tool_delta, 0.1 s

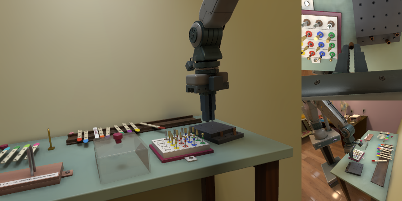R 152 152 596, 0 100 0, 91 0 42, 8. Camera 232, -1 16 99, 100 8 0

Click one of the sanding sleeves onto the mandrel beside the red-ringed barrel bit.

R521455484500500509499
